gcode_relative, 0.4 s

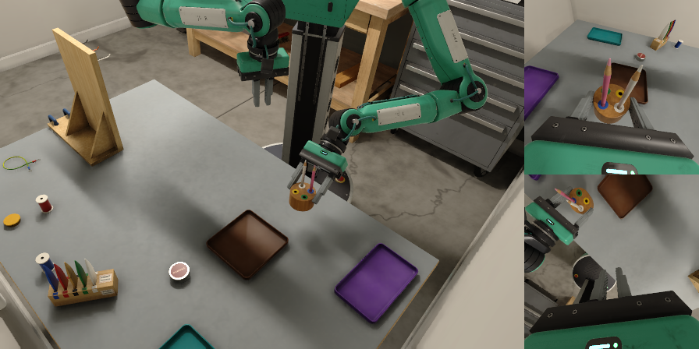R 545 8 1075, -1 1 -100, 57 -82 -1, 17. L 638 158 898, 80 -26 -55, -32 -95 -1, 64. Base. Camera 1304 264 1618, -67 -22 -71, -34 94 3

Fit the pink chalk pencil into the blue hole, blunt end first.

T1 G91 G1 X-0.1 Y0.3 Z0.1
T2 G91 G1 X39.1 Y82.2 Z-10.8 A0.0 B0.0 C0.0 S54.3
